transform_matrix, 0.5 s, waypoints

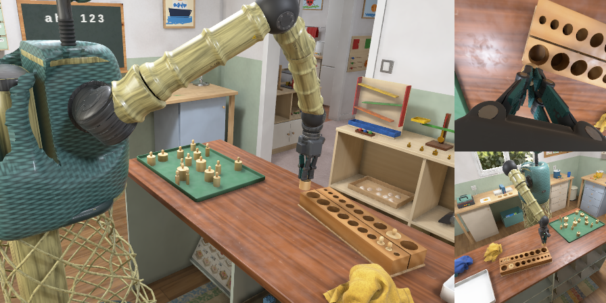R 751 -352 148, -1 0 -100, -21 -98 0, 5. Base. Camera -284 -1191 727, 57 74 -36, 80 -60 3
matrix: 0.978 -0.210 -0.009 0.751 -0.210 -0.978 -0.002 -0.352 -0.008 0.004 -1.000 0.148; gripper: 0.005
base: 0.000 0.000 0.000

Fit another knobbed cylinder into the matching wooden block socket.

matrix: 0.977 -0.211 -0.008 0.783 -0.211 -0.977 -0.002 -0.540 -0.008 0.003 -1.000 0.147; gripper: 0.000
